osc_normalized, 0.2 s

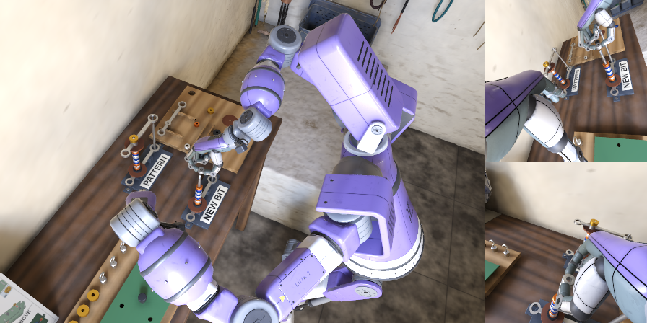R 441 94 200, 1 37 -93, 100 -3 0, 6, tips 18 31 107, 18 61 108, 6 44 65, -10 42 57. L 479 326 266, 0 0 -100, -47 88 0, 96, tips 15 12 123, 21 -106 124, 4 -106 125, -13 -107 122. Base. Camera 214 745 1156, 11 -61 -78, -93 -34 13

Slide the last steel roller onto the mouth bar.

[0.001, 0.034, -0.007, 0.000, 0.000, 0.000, 0.94, 0.000, -0.011, 0.006, 0.000, 0.000, 0.000, 0.000, 0.000, 0.007, 0.000, 0.000, 0.007, 0.000, 0.000, 0.000, 0.000, 0.000, 0.000, -1.00, 0.000, 0.000, 0.000, 0.000, 0.000, 0.000, 0.000, 0.000, 0.000, 0.000, 0.000, 0.000, 0.000, 0.000, 0.000]
